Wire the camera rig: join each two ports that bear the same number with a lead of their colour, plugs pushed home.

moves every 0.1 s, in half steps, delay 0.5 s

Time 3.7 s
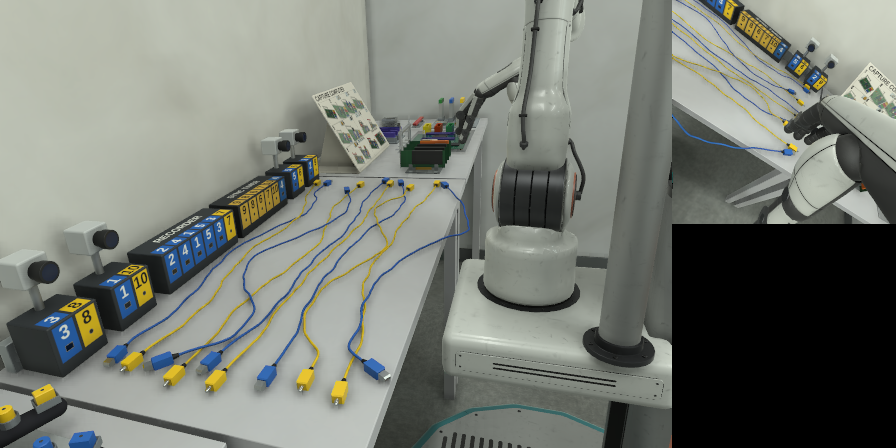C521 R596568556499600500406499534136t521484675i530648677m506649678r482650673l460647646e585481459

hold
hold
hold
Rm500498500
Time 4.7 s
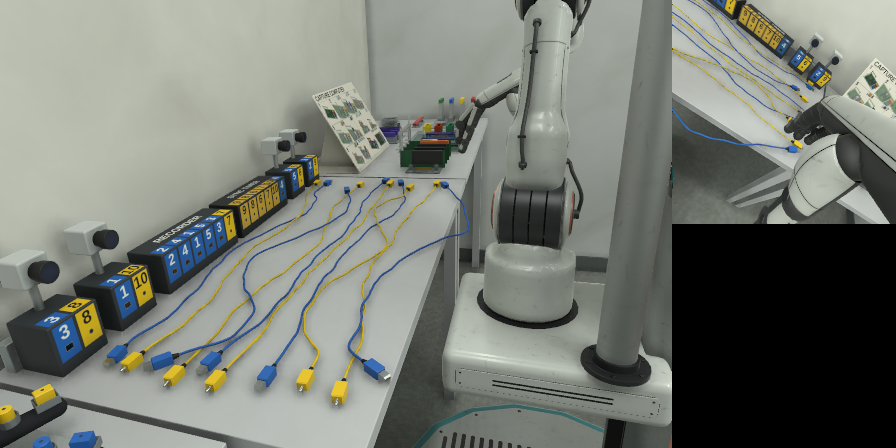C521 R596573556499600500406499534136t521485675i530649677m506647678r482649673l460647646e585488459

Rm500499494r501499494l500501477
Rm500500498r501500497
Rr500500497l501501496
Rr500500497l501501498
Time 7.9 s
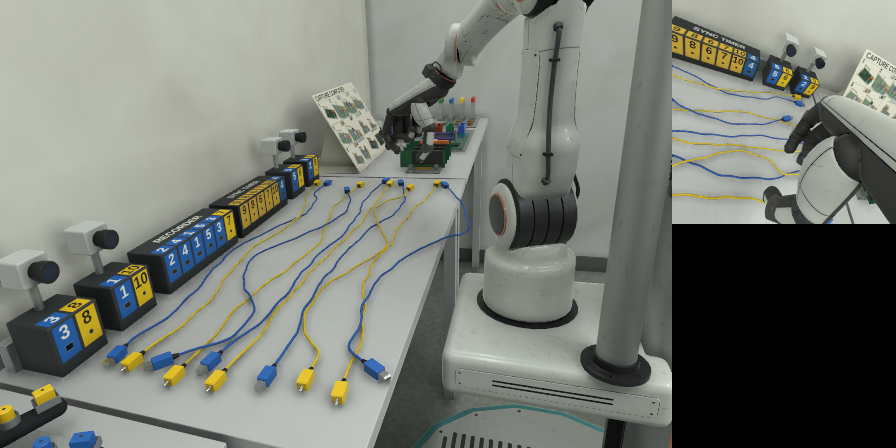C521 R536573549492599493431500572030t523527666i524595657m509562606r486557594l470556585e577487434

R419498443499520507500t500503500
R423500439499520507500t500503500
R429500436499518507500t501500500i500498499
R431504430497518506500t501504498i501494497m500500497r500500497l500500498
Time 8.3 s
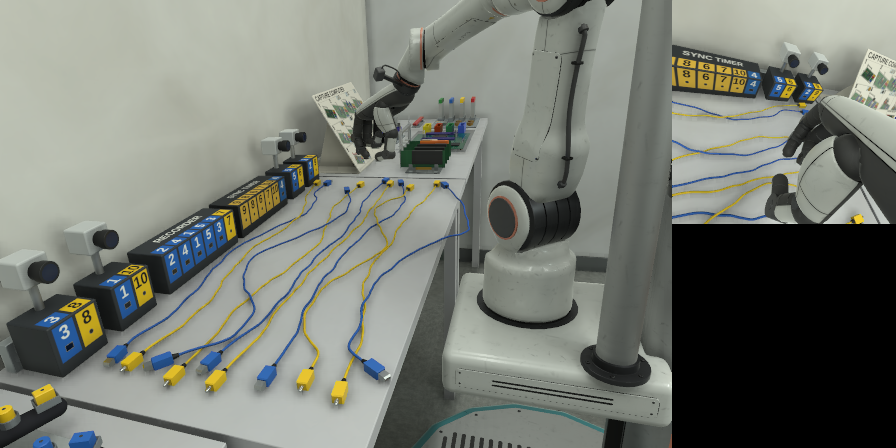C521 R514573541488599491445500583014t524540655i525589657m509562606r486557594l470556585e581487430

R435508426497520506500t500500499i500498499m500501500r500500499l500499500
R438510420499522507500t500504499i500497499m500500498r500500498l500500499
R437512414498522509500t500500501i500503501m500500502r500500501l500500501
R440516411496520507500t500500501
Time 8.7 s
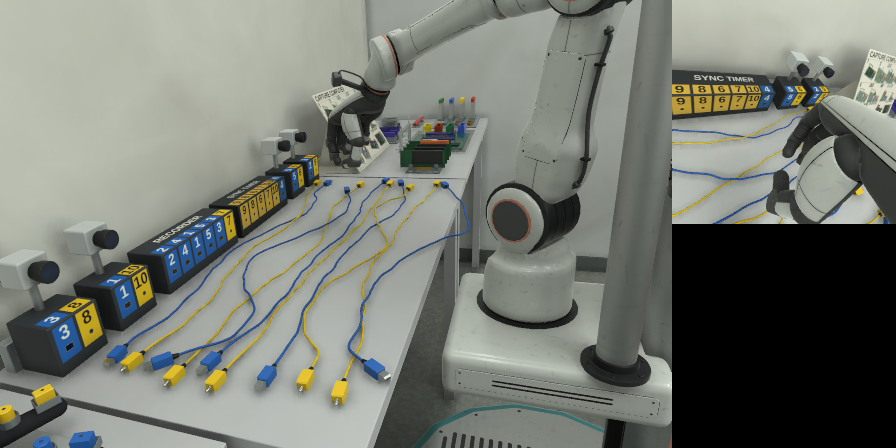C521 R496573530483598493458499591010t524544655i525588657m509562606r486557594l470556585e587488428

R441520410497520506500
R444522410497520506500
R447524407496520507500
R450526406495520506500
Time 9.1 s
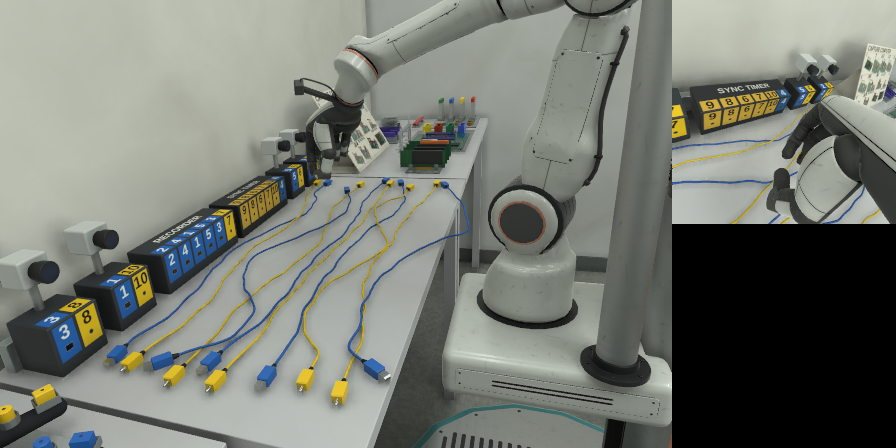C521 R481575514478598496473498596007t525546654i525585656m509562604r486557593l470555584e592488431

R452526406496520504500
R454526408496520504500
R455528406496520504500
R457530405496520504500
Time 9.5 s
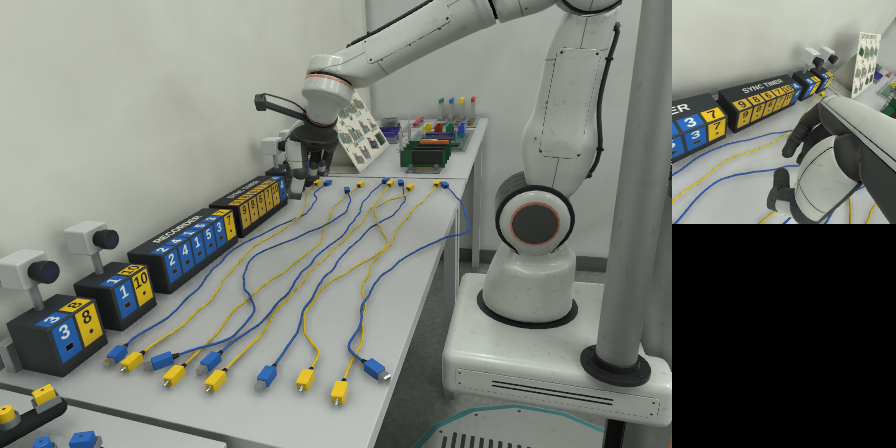C521 R469578494473596500489497599007t525546654i525588656m509562606r486557593l470556584e589487438

R458532403496520504500
R459532404497520506500
R461532406497518506500
R464530408496518504500
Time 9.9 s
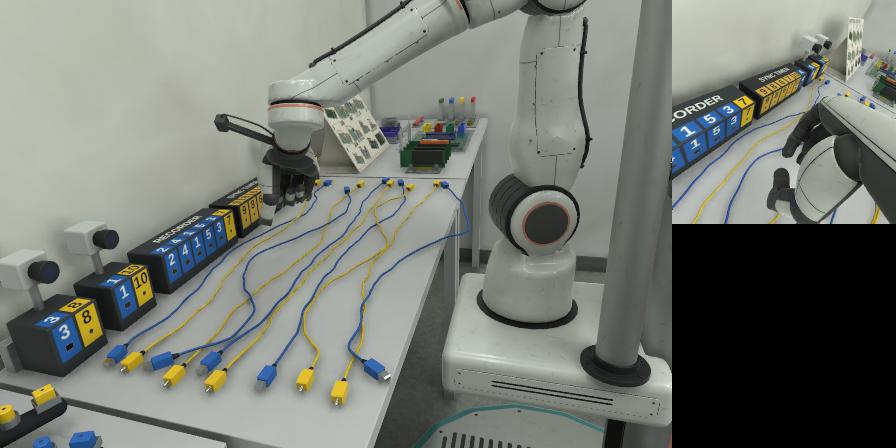C521 R458583474469595504504497600007t525546654i525588656m509562606r486557593l470556584e576486442

R467528417497518503500
R475524435497514503500
R483518456496508502500
R492508482
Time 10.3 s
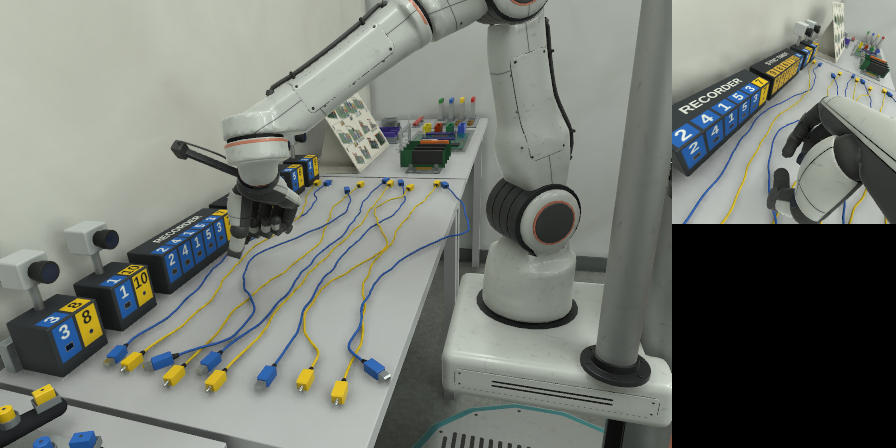C521 R449589453466594509520498598007t525546654i525588656m509562606r486557593l470556584e558488437

R499502499
R502500504497500500500
hold
R501498499497498500500
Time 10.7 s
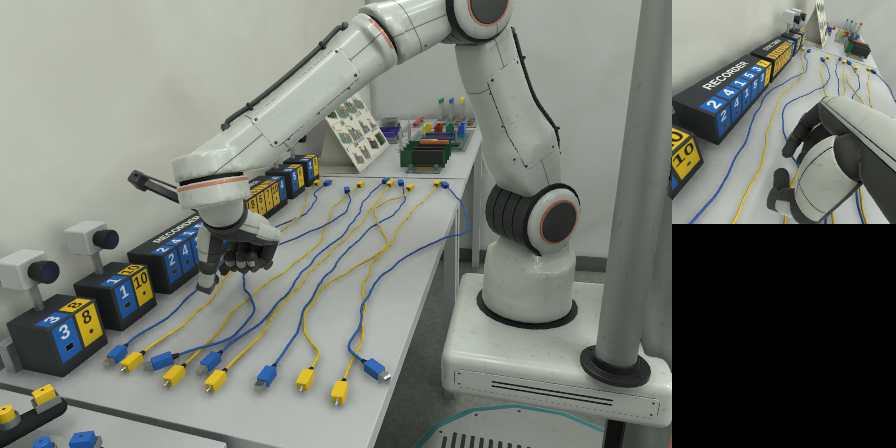C521 R441595435465592514532498595007t525546654i525588656m509562606r486557593l470556584e544494428

R499498489497490500500
R497500479497480500500
R495500466496472499500
R494500459493468499500
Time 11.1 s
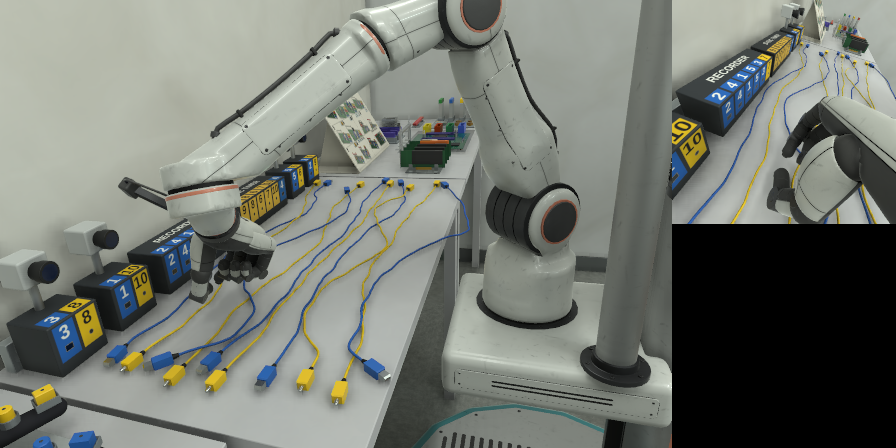C521 R440596433465593513534500594008t525546654i525588656m509562606r486557593l470556584e542495427

R493502456492464500500
R493502456492462500500
R492502455492462500500
R491502457492462500500
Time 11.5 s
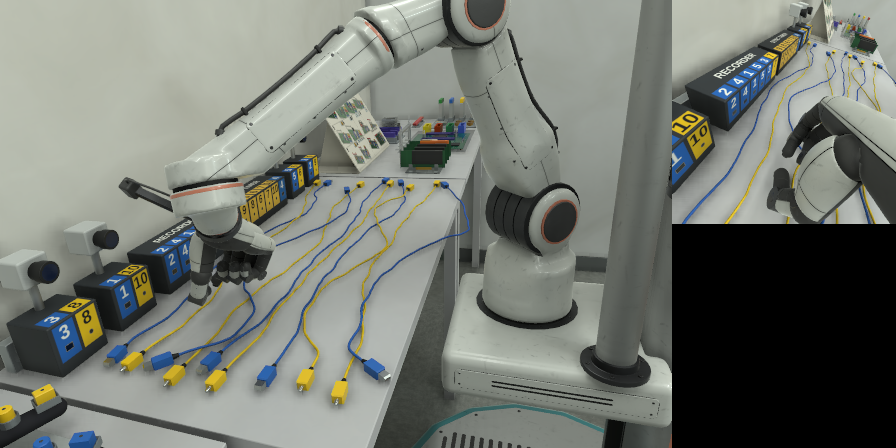C521 R439596430464593509527501596008t525546654i525588656m509562606r486557593l470556584e543494427

R492504455491462498500
R492504455490462499500
R492504458492464500500
R491504462492466500500
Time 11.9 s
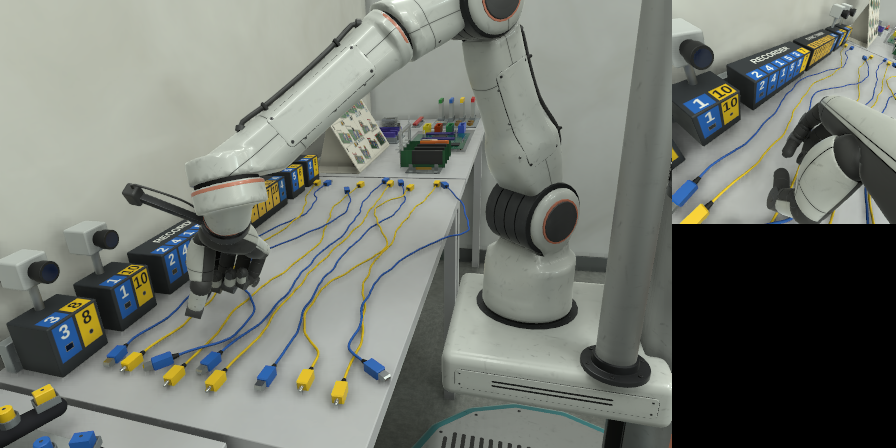C521 R438597420464593495501506600008t525546654i525588656m509562606r486557593l470556584e549492428

R493504469494472500500
R496502480494482500500
R500498492497492500500
hold
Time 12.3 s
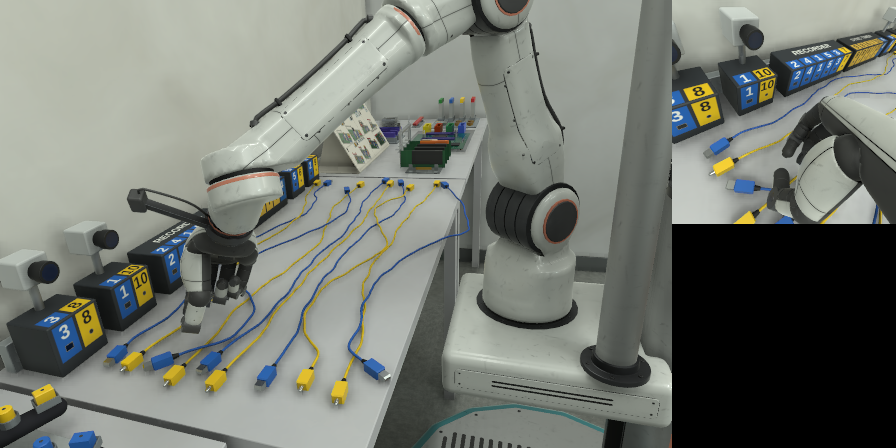C521 R435598409468593480473511596008t525546654i525588656m509562606r486557593l470556584e552490430

hold
hold
hold
hold
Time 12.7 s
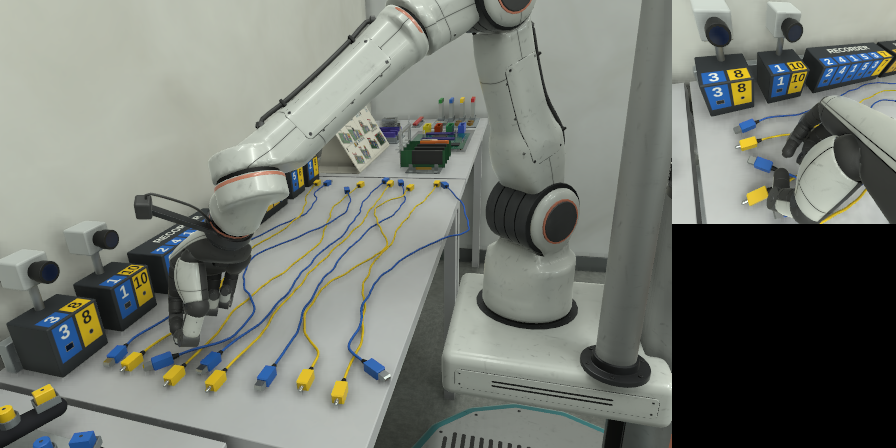C521 R434600401474592470455515588008t525546654i525588656m509562606r486557593l470556584e553490431

hold
R503498503
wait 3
R490504496
R477512490
R474520487
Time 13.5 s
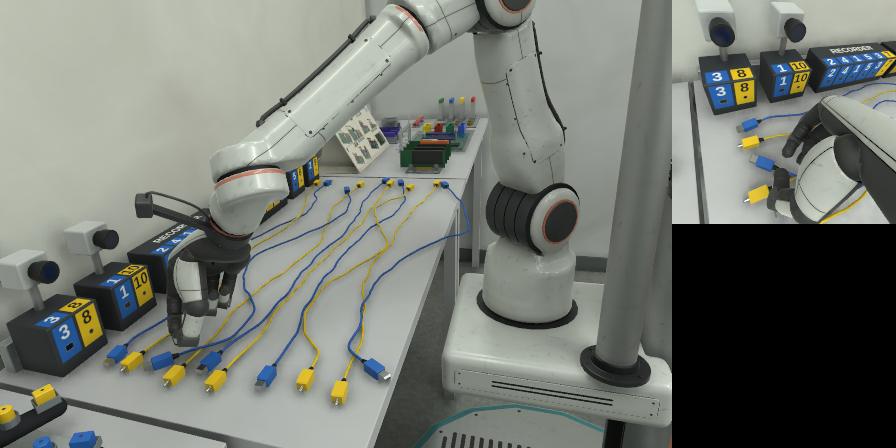C521 R434600401474592470454515587008t525546654i525588656m509562606r486557593l470556584e553490431

R478524488
R488524495499500501500
R497520500
R501512501
hold
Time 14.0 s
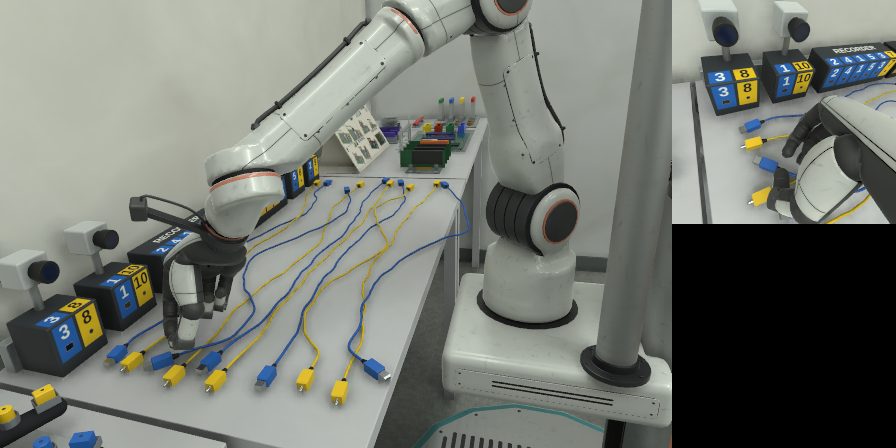C521 R432601400474592470454515587008t525546654i525588656m509562606r486557593l470556584e551491430

hold
Rt500503500i500498500
Rt500505500i500496500
Ri500496500
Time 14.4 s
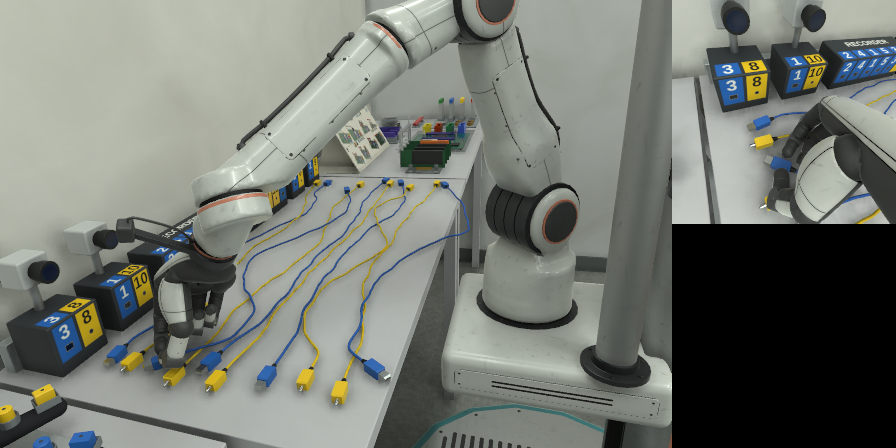C521 R428606398474592470454516587008t525546654i525588656m509562606r486557593l470556584e546493428

Rt499503500i500495500
Rt500498500i499500500
Rt500500499i500498499m500500499r500500499l500500499
R501498501t500504497i501495497m500500496r500500496l501501496
Rm500499495
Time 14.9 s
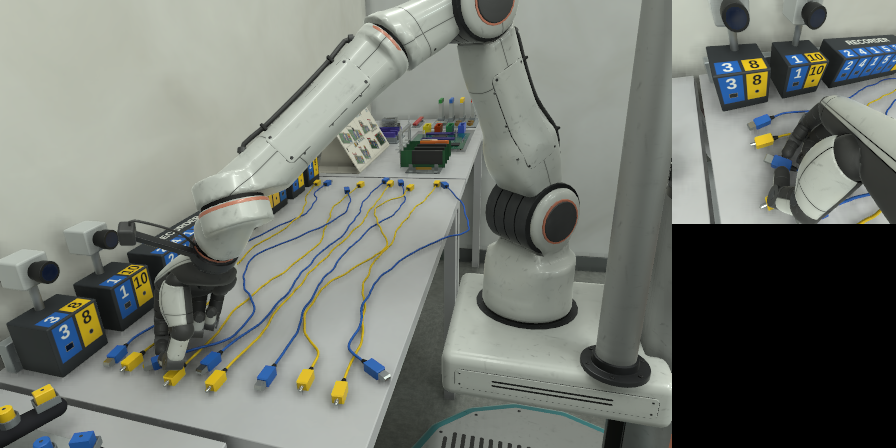C521 R428607398474592469454516587003t525549654i525585656m509562606r486557593l470556584e546493427

Rt500502499i500498499m500500495r500500496l501501496
Rt500503500i500497499m500500495r500500496l501501497
Rm500500495r500500496l500501497
Rm500500496r500501496l500501497
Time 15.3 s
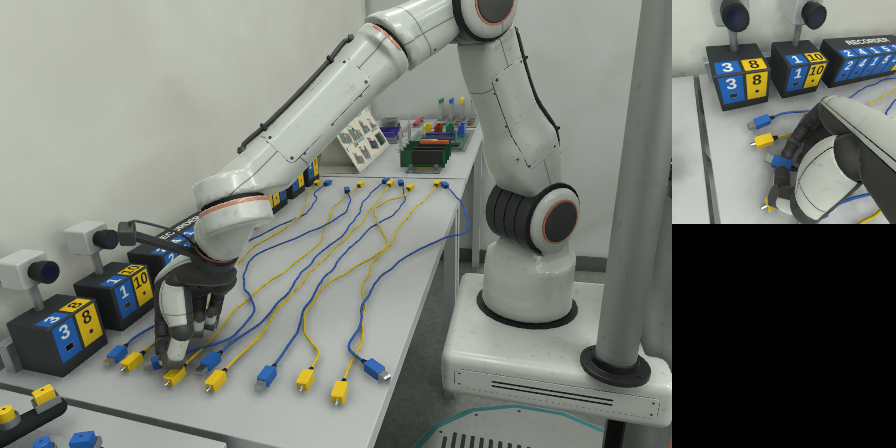C521 R428607398474592470454516587002t525549654i525584656m509562605r486557593l470556584e546493427

Ri501496499m500500496r499501496l500501497
R501494501m500501496l500501497
R500474506r499501497l500501497
R499452513500504500500t500504499m500502498r500502498
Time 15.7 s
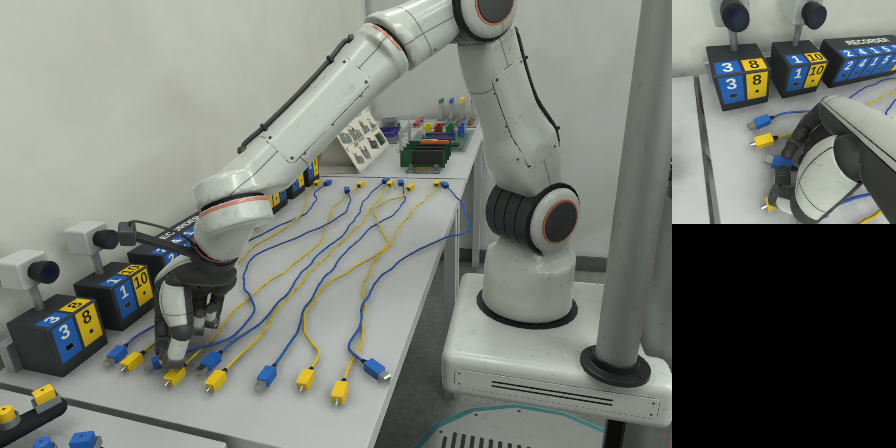C521 R428607398474592470454516587001t525550654i525583656m509562598r486557587l470557578e546493427

R497438524500514500500i501495498m500501498
R496436531500524500500r500502499
R495452533501532501500t501505498i501494497r499502499
R496474534503536500500t501506498m500501499r499502498
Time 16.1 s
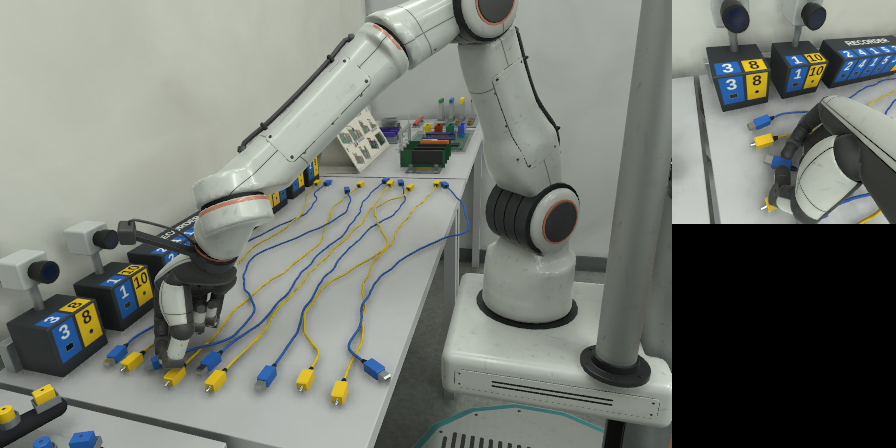C521 R428606398474592470454516587001t524550654i526583657m509562592r486558583l469559575e546493427

R501490544503538500500t501507497i501493496l500500499
R508494560503538500500t501508497i501492496
R516496581504534501500t501509496i501491495
R522498598503532500500
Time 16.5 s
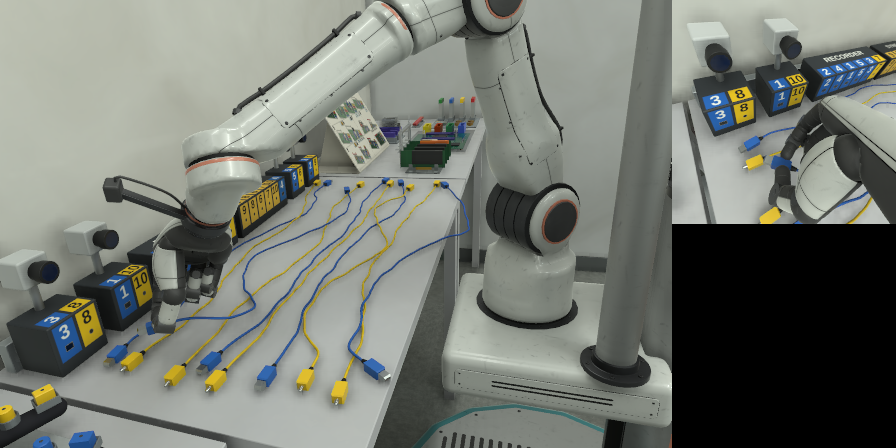C521 R427593403470591473465516592001t524550654i526582657m509563590r486560581l469559573e549491430

R527500605501528501500
R530502605501522501500t501508497
R531504606503520500500
R531504606503518500500
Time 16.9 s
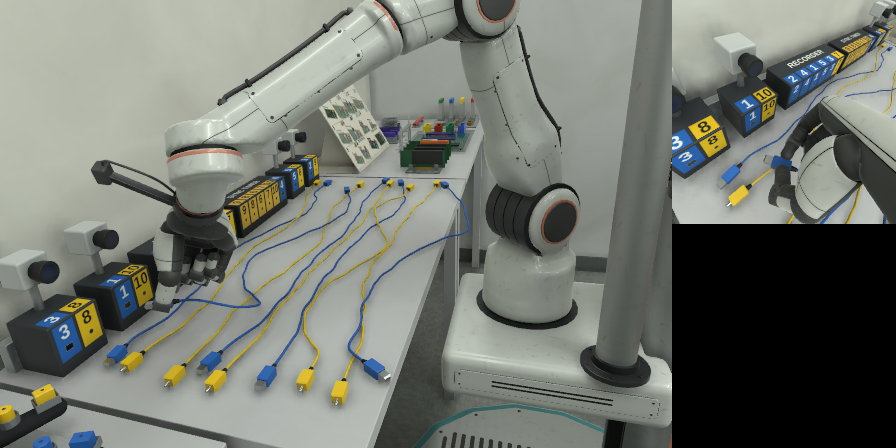C521 R427591415464592484492514599001t525551654i526582657m509564589r485561579l469559572e547492429

R531504606503516500500
R533502607503516500500
R531504606503516500500
R527506602503516500500
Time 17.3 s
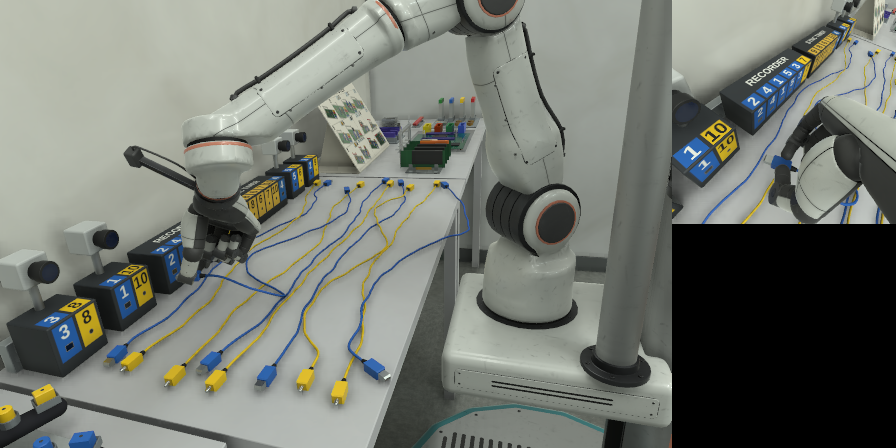C521 R433591437460591492510513599001t525551654i525582657m509564589r485561579l469559572e550491434

R507516597503518500500
R486526587503516500500
R471530560503512500500
R468526533503508500500
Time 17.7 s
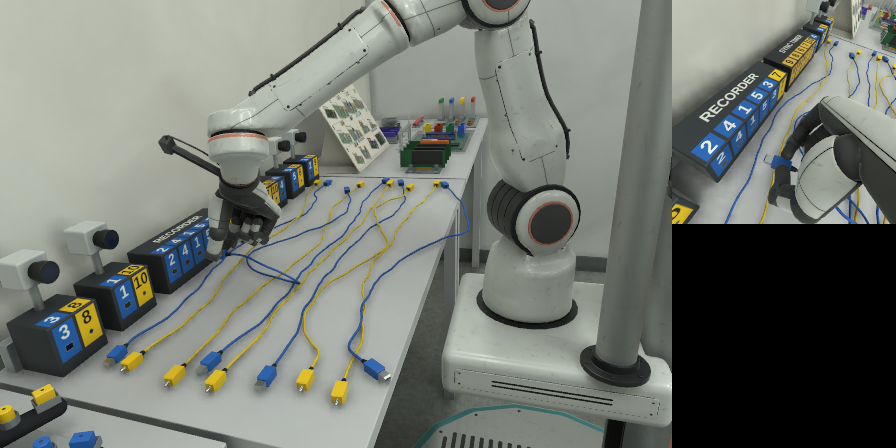C521 R439592461460591497522513597001t525551654i525582657m509564589r485561579l469559572e555489439

R478514513503506500500
hold
R500498500t501507497i501493497m500500499
Rt501504498i501496498
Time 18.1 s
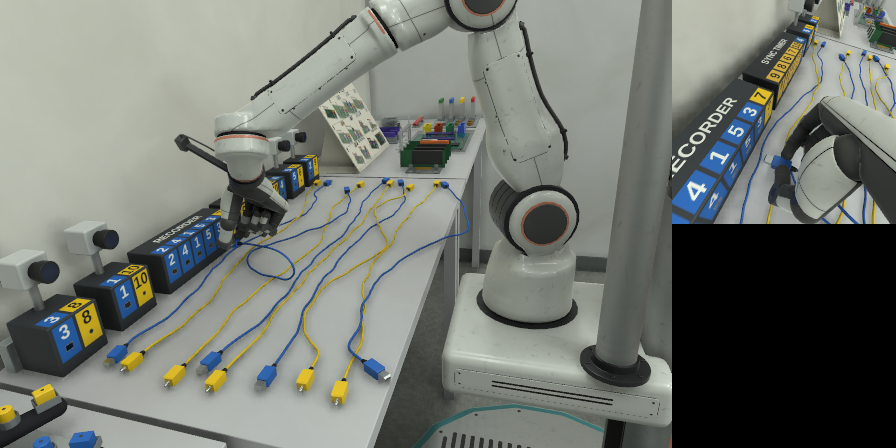C521 R439597480460592502532512594001t525551654i525582657m509564589r485561579l469559572e551490442

hold
R501498501503498503500t500504498i501497498m500500501l501500501
R501496499506496508500r500500501
R503494497508496512500m500499501
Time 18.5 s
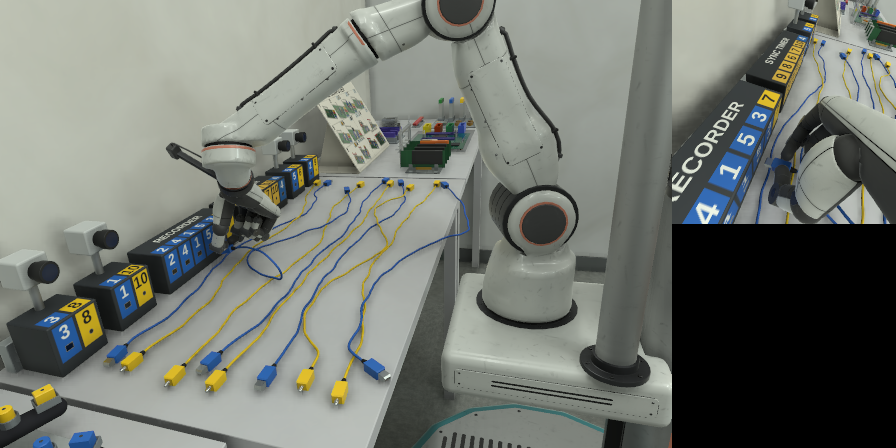C521 R435599483460592504536511593001t525551655i526582656m509564589r485561579l469559572e544492443

R503494497508496512500
R503496500508496512500
R503496500509496514500
R503494500511496512500
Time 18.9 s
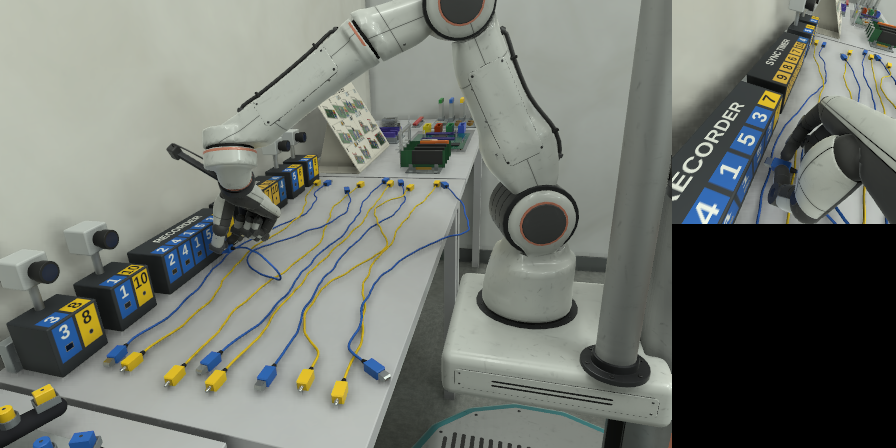C521 R434599483459591505535510593001t525551655i526582656m509564589r485561579l469559572e544492443

R503496497509498511500
R503498497505498510500i500497499
hold
hold
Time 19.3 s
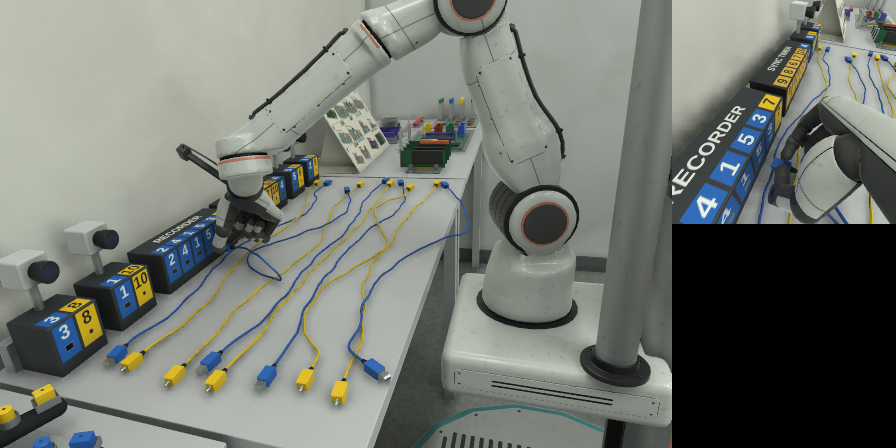C521 R434598483450586509531508595001t525551655i526582656m509563590r486561580l469559573e548491442

hold
R496498504
R492498506
R490498505
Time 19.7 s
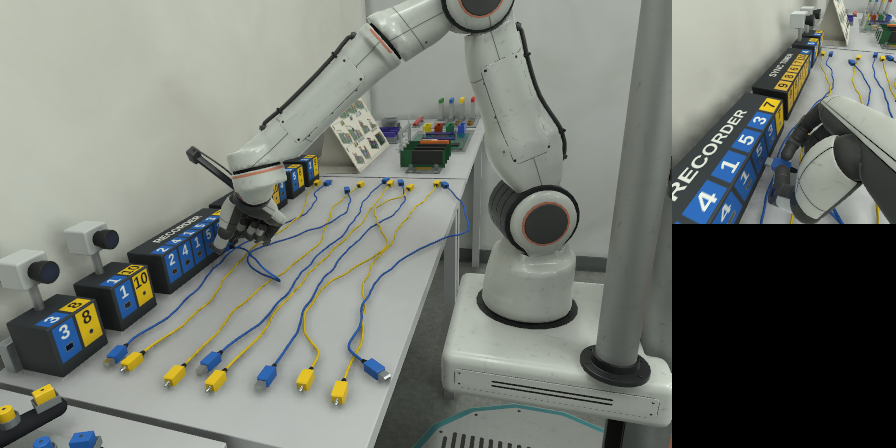C521 R434598483444582513528505596001t525551655i526582656m509563590r486561580l469559573e550490442

R493498505
R495498503503500500500
R495498503504500498500
R493498502504500498500
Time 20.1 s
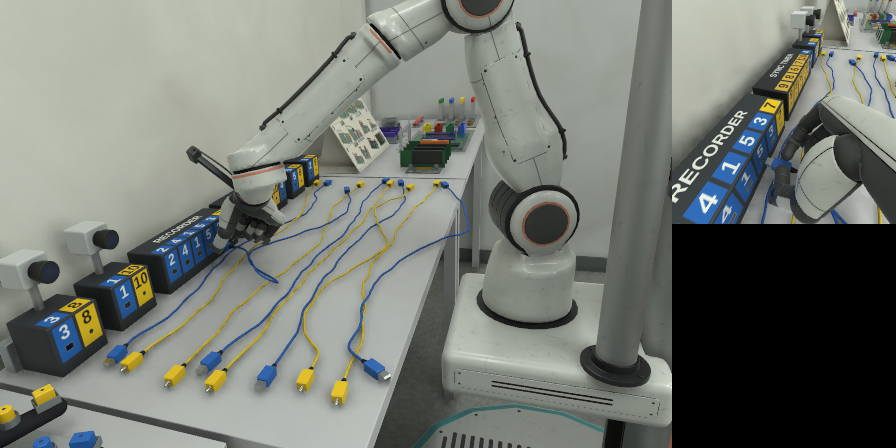C521 R433597483444582513529505596001t525551655i526582656m509563590r486561580l469559573e550490442

R492498503
R495500503
hold
hold
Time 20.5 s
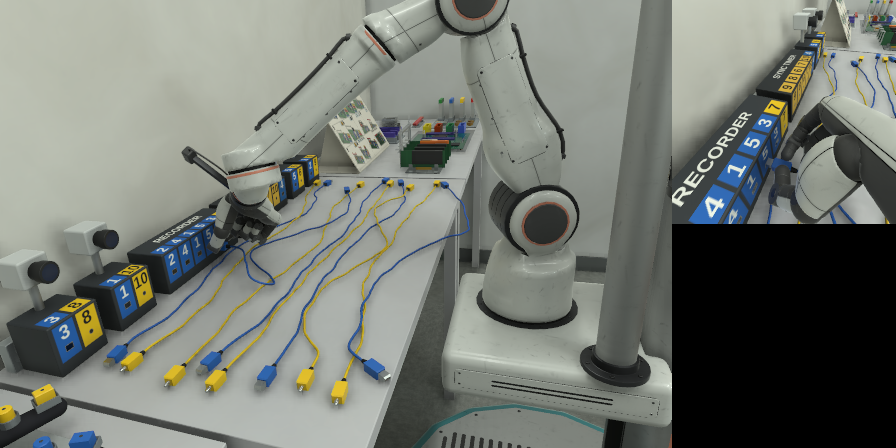C521 R431597484444582513529504596001t525551655i526582656m509563590r486561580l469559573e548491442

Rt501505498i501496498
Rt501504498
R496496502498500496500
R486494506497500489500
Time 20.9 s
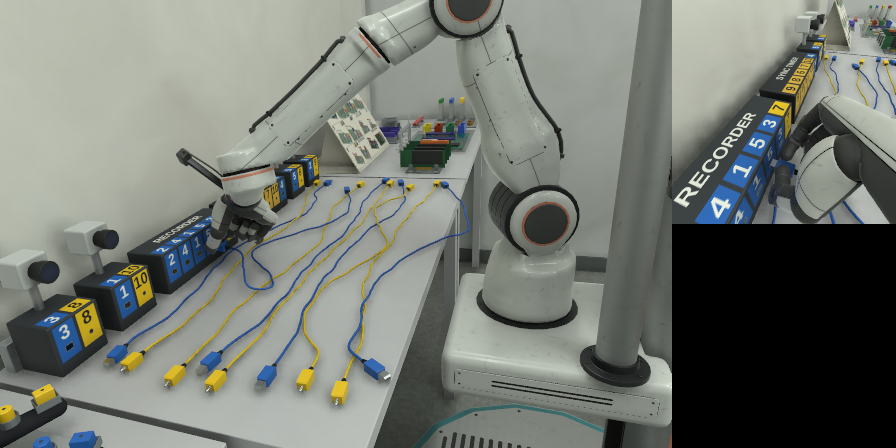C521 R430598485445582515529502596001t525551655i526582656m509563590r486561580l469559573e546492442

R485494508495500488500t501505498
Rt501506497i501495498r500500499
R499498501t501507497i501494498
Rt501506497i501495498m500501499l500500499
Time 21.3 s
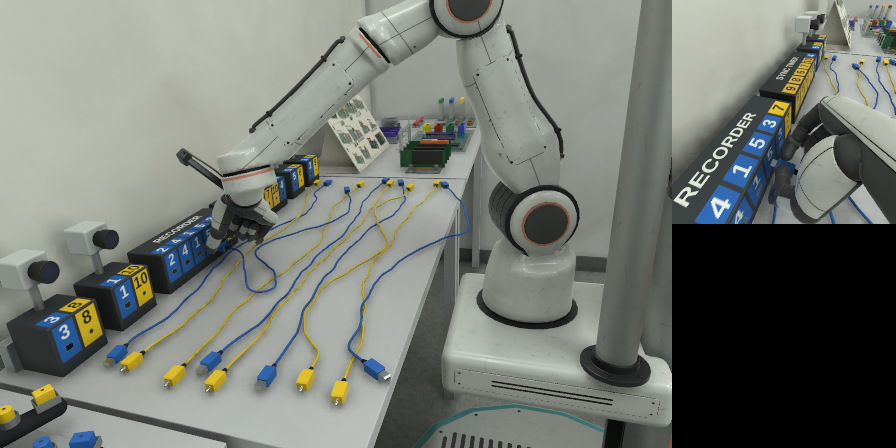C521 R430597485445582515529502596001t525551655i526582656m509563590r486561580l469559573e546492442

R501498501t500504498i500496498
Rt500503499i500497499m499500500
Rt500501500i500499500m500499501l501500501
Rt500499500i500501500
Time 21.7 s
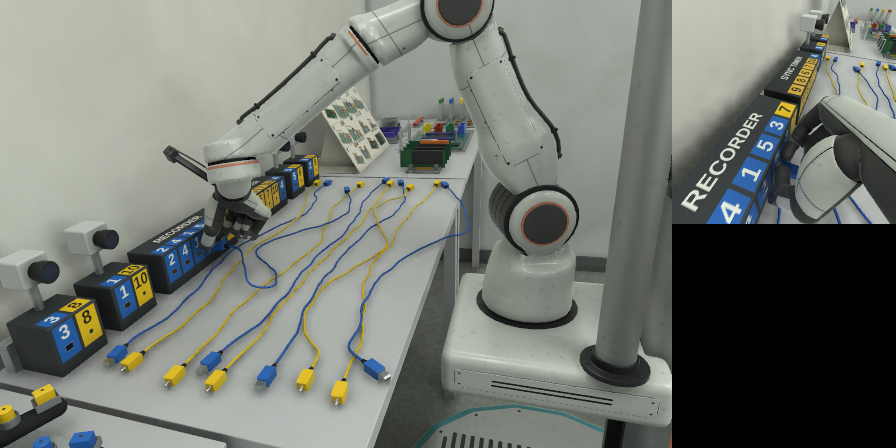C521 R428597485451586512529503596000t525551654i526582656m509563590r486561580l469559573e543493442

R500498500501500499500i500502500l500500501
R504498498500500497500t500498500i500503500
R524500492497504492500t500497500i500503500
R542500486495506485500t500496500i500504500m500499504r500499502l501500502
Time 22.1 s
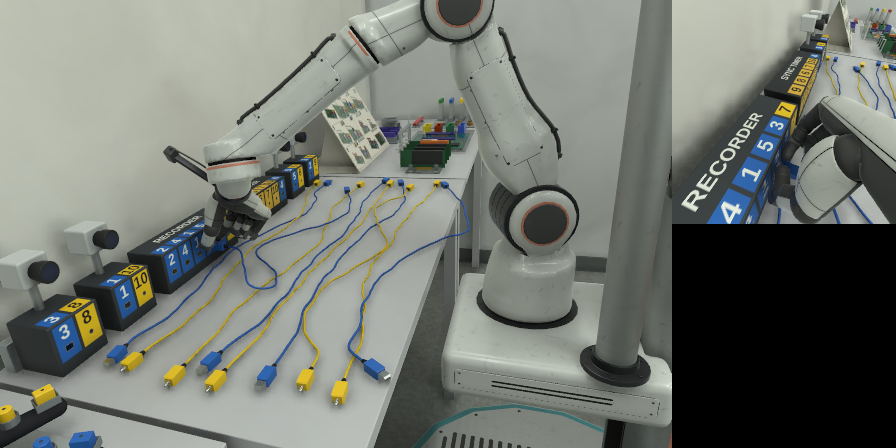C521 R428597485450586513529503596001t525551655i526582657m509564589r486561580l468559572e543493442

R539504487495506482500m500499508r501495505l502496504
R525510490493506483500m500500509r500497509l501498504
R512510495495504488500i499500500m500500509r500499506l502497505
Rm499500507r500499505l501498504
Rm499499505r500500503l501498504
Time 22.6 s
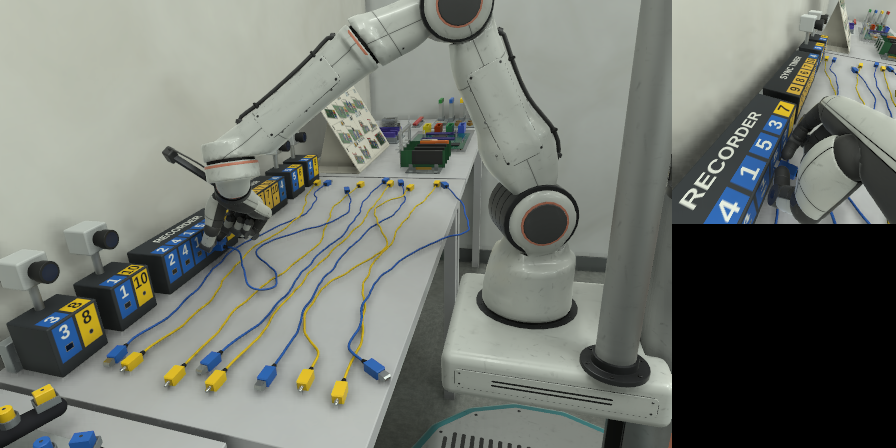C521 R430597485453588512530502595004t525549655i526585657m509563590r486561580l468559573e543493442

Rr500500503
R503498500t499503500i500497500m500500502r500501504l500501504
R503498497t500505500i501495500
Ri501494500
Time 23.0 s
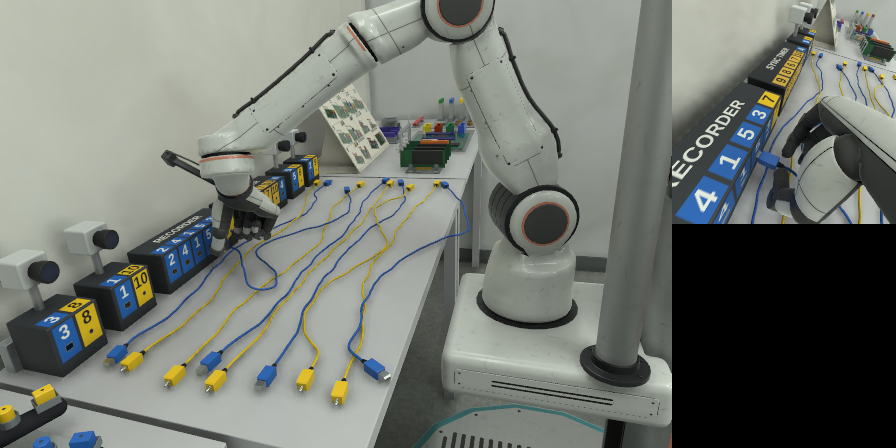C521 R436599482464593511534502594008t525546655i525588657m509562600r486557588l469556578e543493442

Rt500503500i501494499
Rt500503500i501494500
Ri500495500
Rt500503500i500495500
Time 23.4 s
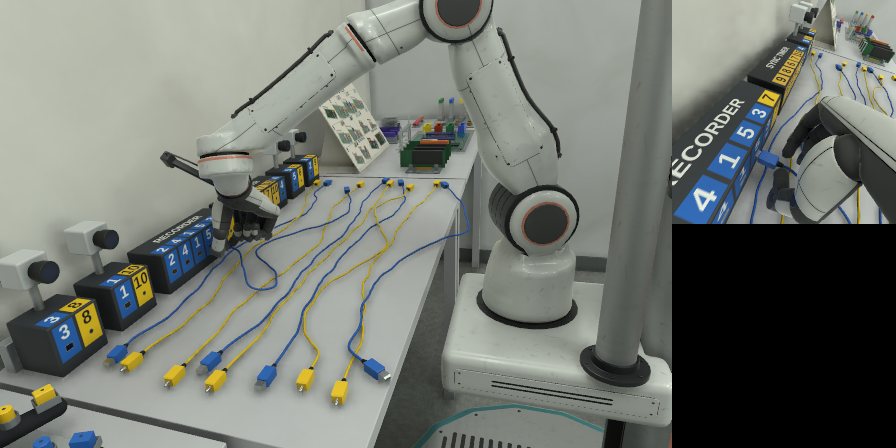C521 R436599482465593511534502594007t525546655i525587657m509561605r486557592l470554583e543493442

R496496504t500504500i500495500
R489494506t500504500
R483494507t500500499i500499499
R482496505500500500500t500502498i501495497m500500498r500500498l500500499
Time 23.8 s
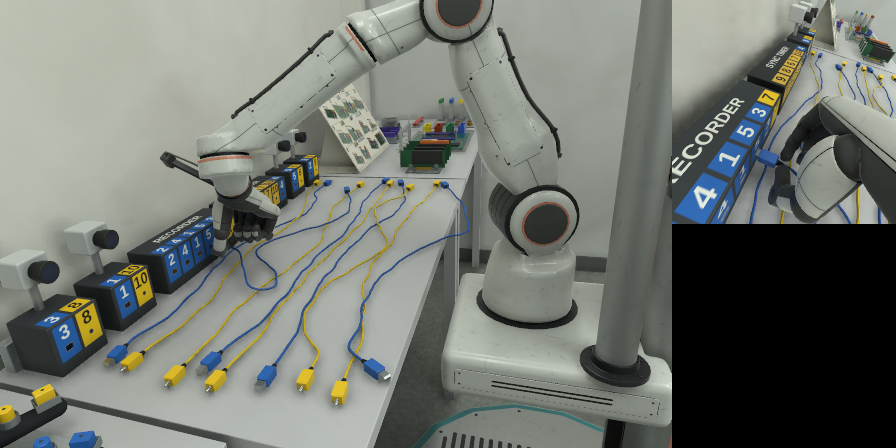C521 R436599482464593511534502594000t525551655i526580657m509561606r486557594l470555585e543493442

R485498505t500503498i501494497m500500497r500500497l501501498
Rm500500496r500500497l501501497
Rr500500497
Rt501504499i501493497m500500498l500500498
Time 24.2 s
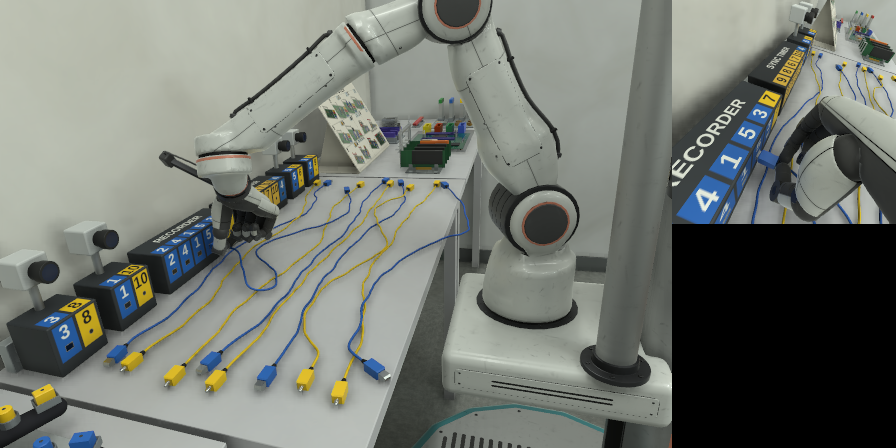C521 R435599482465593511534502594000t525555655i526577658m509561605r486557594l470555585e542493442

R487496502t501503499i501495498
R493496502t500501499i500498499m500500501r500500501l500500501
R499498501500500500500t500499500i500501500m500500501
R500498500t500498500
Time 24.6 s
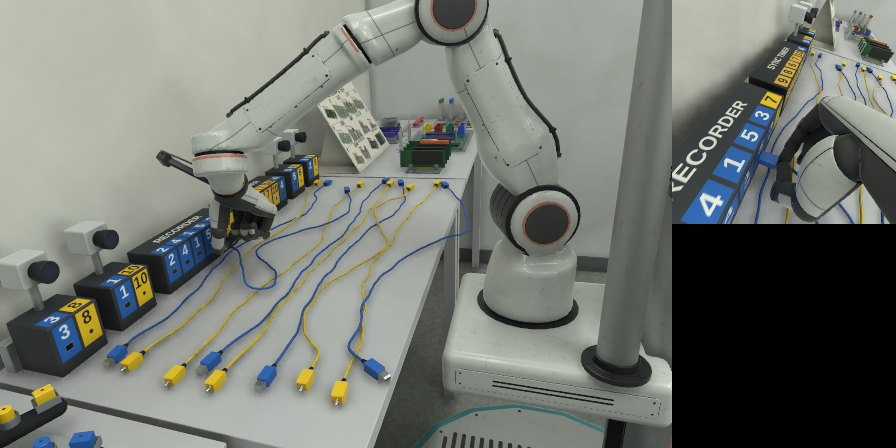C521 R434599483465593511535502594000t524555654i526576657m509562603r486557591l470556583e541494442

Rt500497500i500503500
R499498501t500497500i500503500
Rt500494500i499508500m500500501
Rt500493500i498512499m500500502r500500502l500500501
Rm500500503l500499502
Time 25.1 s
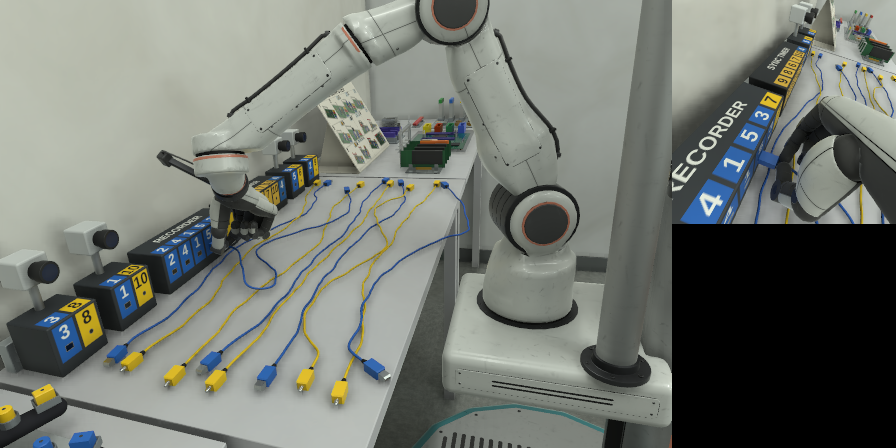C521 R435599483465593511535502594000t524555654i526577657m509562602r486557591l470556582e541494442

Ri499503500
Rr500500501
Ri500498500
Rt500500501
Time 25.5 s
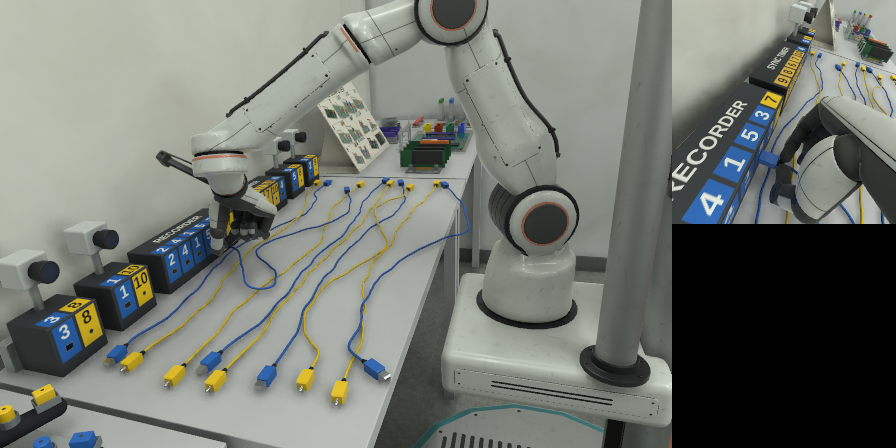C521 R434599483465593511535502594000t524551654i526580657m509562602r486557591l470556582e541494442

hold
hold
R514480496
R523460489500498500500
R525446472500488500500
